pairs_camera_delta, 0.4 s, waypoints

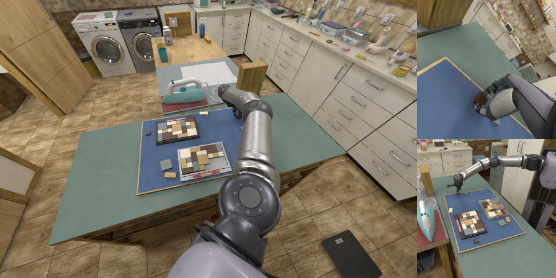R 174 -131 847, 0 61 79, 100 -5 4, 10, tips 13 24 104, 13 56 105, 6 36 54, -8 34 49. Base. Head -57 52. Camera 633, 0 -61 -79

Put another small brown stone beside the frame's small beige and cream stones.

position x=-30 y=+41 z=-45 rotation rx=+0.2 ry=+21.7 rz=+28.2 grip=-10 thumb thumb_x=+0 thumb_y=+8 thumb_z=-2 index index_x=+1 index_y=-9 index_z=-2 middle middle_x=+0 middle_y=+1 middle_z=-1 ring ring_x=+0 ring_y=+1 ring_z=-1 | base forward=+0 left=+0 turn_left=+0.0
